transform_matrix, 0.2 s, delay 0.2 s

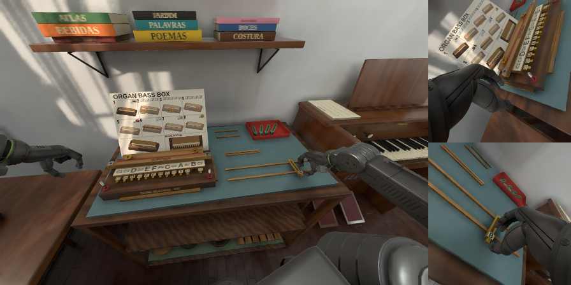R 324 -526 60, 4 -2 -100, 96 -27 4, 33, tips 12 17 104, 20 62 105, 5 62 105, -8 34 56, -18 32 50. L 593 271 152, 0 0 -100, -60 80 0, 32, tips 12 -17 104, 20 -62 105, 5 -61 105, -8 -34 55, -18 -32 50. Base. Head -24 40. Camera 130 -35 520, 70 -31 -64, -41 -91 0
right matrix: 0.266 0.963 0.040 0.324 0.964 -0.266 -0.016 -0.526 -0.005 0.043 -0.999 0.060; gripper: 0.033; thumb: 0.012 0.017 0.104; index: 0.020 0.062 0.105; middle: 0.005 0.062 0.105; ring: -0.008 0.034 0.056; little: -0.018 0.032 0.050
left matrix: -0.803 -0.596 0.002 0.593 -0.596 0.803 0.001 0.271 -0.002 0.000 -1.000 0.152; gripper: 0.032; thumb: 0.012 -0.017 0.104; index: 0.020 -0.062 0.105; middle: 0.005 -0.061 0.105; ring: -0.008 -0.034 0.055; little: -0.018 -0.032 0.050
base: 0.000 0.000 0.000
head: -0.418 0.697

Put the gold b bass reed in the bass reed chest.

right matrix: 0.266 0.963 0.042 0.323 0.964 -0.266 -0.016 -0.526 -0.005 0.045 -0.999 0.035; gripper: 0.023; thumb: 0.012 0.021 0.105; index: 0.020 0.058 0.106; middle: 0.005 0.059 0.106; little: -0.017 0.032 0.050
left matrix: -0.803 -0.596 0.001 0.593 -0.596 0.803 0.000 0.271 -0.001 -0.001 -1.000 0.152; middle: 0.005 -0.060 0.105; little: -0.017 -0.032 0.049
head: -0.416 0.697
